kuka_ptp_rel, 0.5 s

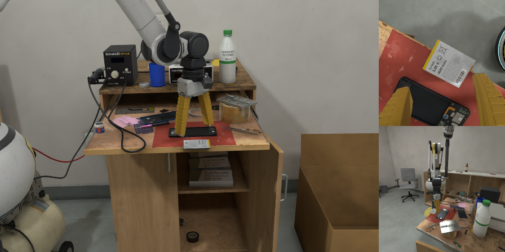R joints 13 57 146 0 90 82, 621 -137 788, 1 0 -100, -100 9 -1, 94. Torso joints 133. Camera -131 -864 1212, 66 66 -37, 70 -72 -3

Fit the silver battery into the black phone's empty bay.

PTP_REL {A1 3.98, A2 -1.58, A3 3.21, A4 -0.04, A5 -0.17, A6 28.21}
GRIP(93.9)
